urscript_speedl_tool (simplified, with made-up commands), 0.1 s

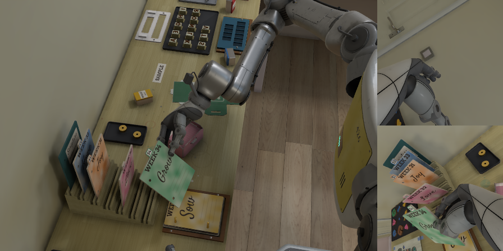R -39 1001 768, -15 31 -94, -70 64 32, 0, tips 18 44 133, 26 58 133, 6 57 130, -11 43 72. L -66 806 351, -67 -12 73, 73 2 68, 104, tips 9 10 133, 25 -112 135, 6 -113 135, -11 -113 131. Base. Camera 1176, 1 76 65, 100 -1 0

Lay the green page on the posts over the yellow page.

right: speedl(in_tool([-0.047, -0.003, -0.004, 0.19, -0.10, 0.72]), a=5)
right: rq_move(255)
right: set_thumb([0.000, 0.000, 0.000])
right: set_index([0.000, 0.000, 0.000])
right: set_middle([0.000, 0.000, 0.000])
right: set_ring([0.000, 0.000, 0.000])
left: speedl(in_tool([0.000, 0.000, 0.000, 0.00, 0.00, 0.00]), a=5)
left: rq_move(0)
left: set_thumb([0.000, 0.000, 0.000])
left: set_index([0.000, 0.000, 0.000])
left: set_middle([0.000, 0.000, 0.000])
left: set_ring([0.000, 0.000, 0.000])
set_base([0.000, 0.000, 0.00])
